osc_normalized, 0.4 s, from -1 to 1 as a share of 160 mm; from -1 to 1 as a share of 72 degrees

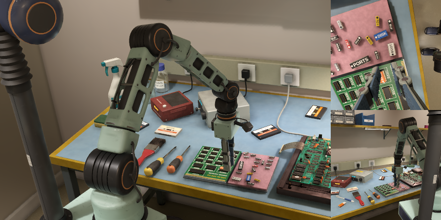R 530 -17 887, -1 0 -100, -97 -23 1, 26. Base. Camera -585 -769 1815, 65 60 -46, 63 -77 -10

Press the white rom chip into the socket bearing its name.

[-0.075, -0.207, -0.067, 0.001, -0.003, -0.030, 0.62, 0.000, 0.000, 0.000]
